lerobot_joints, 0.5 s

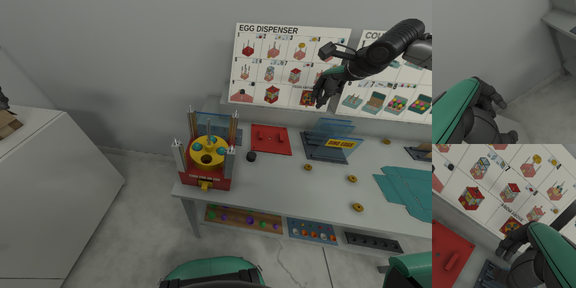R joints 111 78 -98 105 68 -68 47, 540 -393 1009, -1 1 -100, 96 -27 -1, 17, tips 15 31 125, 24 63 126, 6 63 125, -10 40 66, -21 39 60. L joints 88 95 -61 106 99 -71 -3, 454 439 1088, 0 -1 -100, -97 25 0, 24, tips 15 -20 124, 15 -74 125, 6 -44 74, -10 -40 66, -22 -39 60. Torso joints 244. Base. Head -6 41. Camera 137 -9 1294, 66 -8 -75, -11 -99 1
{"right_j1.pos": 110.6, "right_j2.pos": 78.4, "right_j3.pos": -98.0, "right_j4.pos": 105.3, "right_j5.pos": 68.4, "right_j6.pos": -67.7, "right_j7.pos": 46.8, "right_grip.pos": 18, "right_thumb_x.pos": 15.3, "right_thumb_y.pos": 30.9, "right_thumb_z.pos": 124.5, "right_index_x.pos": 24.2, "right_index_y.pos": 63.1, "right_index_z.pos": 125.8, "right_middle_x.pos": 5.8, "right_middle_y.pos": 62.7, "right_middle_z.pos": 125.0, "right_ring_x.pos": -9.7, "right_ring_y.pos": 40.4, "right_ring_z.pos": 66.0, "right_little_x.pos": -21.3, "right_little_y.pos": 39.3, "right_little_z.pos": 59.5, "left_j1.pos": 87.8, "left_j2.pos": 95.5, "left_j3.pos": -61.4, "left_j4.pos": 105.8, "left_j5.pos": 98.5, "left_j6.pos": -71.2, "left_j7.pos": -3.0, "left_grip.pos": 25, "left_thumb_x.pos": 14.6, "left_thumb_y.pos": -19.7, "left_thumb_z.pos": 124.2, "left_index_x.pos": 15.2, "left_index_y.pos": -73.6, "left_index_z.pos": 125.3, "left_middle_x.pos": 6.4, "left_middle_y.pos": -43.5, "left_middle_z.pos": 74.3, "left_ring_x.pos": -10.0, "left_ring_y.pos": -40.0, "left_ring_z.pos": 65.9, "left_little_x.pos": -21.6, "left_little_y.pos": -39.3, "left_little_z.pos": 59.5, "t1.pos": 244.0, "forward.pos": 0.0, "left.pos": 0.0, "turn_left.pos": 0.0, "pan.pos": -6.1, "tilt.pos": 41.4}

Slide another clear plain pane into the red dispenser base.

{"right_j1.pos": 105.6, "right_j2.pos": 82.7, "right_j3.pos": -96.6, "right_j4.pos": 91.1, "right_j5.pos": 74.8, "right_j6.pos": -58.4, "right_j7.pos": 28.6, "right_grip.pos": 18, "right_thumb_x.pos": 15.2, "right_thumb_y.pos": 30.7, "right_thumb_z.pos": 124.5, "right_index_x.pos": 24.1, "right_index_y.pos": 63.1, "right_index_z.pos": 125.7, "right_middle_x.pos": 5.8, "right_middle_y.pos": 62.7, "right_middle_z.pos": 125.0, "right_ring_x.pos": -9.7, "right_ring_y.pos": 40.4, "right_ring_z.pos": 66.1, "right_little_x.pos": -21.1, "right_little_y.pos": 39.4, "right_little_z.pos": 59.5, "left_j1.pos": 87.8, "left_j2.pos": 95.5, "left_j3.pos": -61.4, "left_j4.pos": 105.7, "left_j5.pos": 98.5, "left_j6.pos": -71.2, "left_j7.pos": -3.0, "left_grip.pos": 25, "left_thumb_x.pos": 14.8, "left_thumb_y.pos": -19.3, "left_thumb_z.pos": 124.2, "left_index_x.pos": 15.2, "left_index_y.pos": -73.4, "left_index_z.pos": 125.3, "left_middle_x.pos": 6.3, "left_middle_y.pos": -43.7, "left_middle_z.pos": 73.7, "left_ring_x.pos": -10.0, "left_ring_y.pos": -40.1, "left_ring_z.pos": 65.3, "left_little_x.pos": -21.4, "left_little_y.pos": -39.4, "left_little_z.pos": 59.5, "t1.pos": 244.0, "forward.pos": 0.0, "left.pos": 0.0, "turn_left.pos": 0.0, "pan.pos": -6.0, "tilt.pos": 41.4}
